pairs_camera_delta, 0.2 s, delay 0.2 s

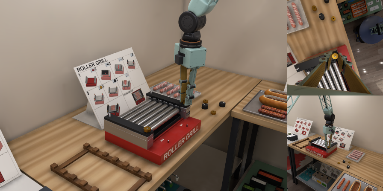R 187 14 1273, -1 91 42, 43 39 -82, 26. Base. Camera 688, 1 -91 -42

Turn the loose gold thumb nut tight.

position x=+0 y=+0 z=+0 rotation rx=-0.2 ry=+9.6 rz=+4.5 grip=-26
